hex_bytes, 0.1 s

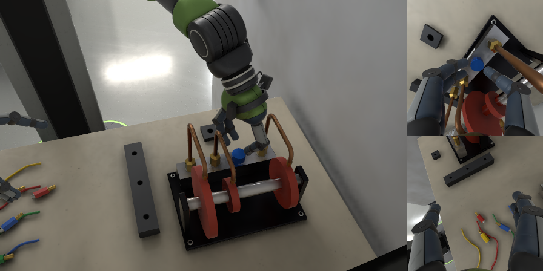R -317 517 385, 68 73 1, -10 11 -99, 126, tips 0 -75 146, 12 74 147, -12 74 147. L 77 564 457, 0 100 -2, 72 -1 -69, 28, tips 0 24 143, 12 -20 146, -12 -23 146. Base. Camera 658, 1 76 65, 100 -1 0

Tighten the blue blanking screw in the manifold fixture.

80080080080080080000080080080080080080080080080084E73376D78E7BC77EBD7800814801800800800800800800800800800
